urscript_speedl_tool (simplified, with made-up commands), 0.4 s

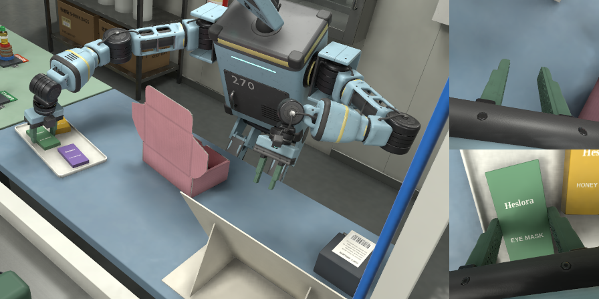R -501 913 1318, -18 97 17, 69 0 72, 57. L 210 789 1024, -21 91 -37, -85 1 52, 36. Base. Camera 933, 7 56 83, 99 -12 0

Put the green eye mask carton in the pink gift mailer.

right: speedl(in_tool([0.024, -0.001, -0.089, 0.00, 0.00, 0.00]), a=5)
right: rq_move(131)
left: speedl(in_tool([0.000, 0.000, 0.000, 0.00, 0.00, 0.00]), a=5)
left: rq_move(171)
set_base([0.000, 0.000, 0.000])
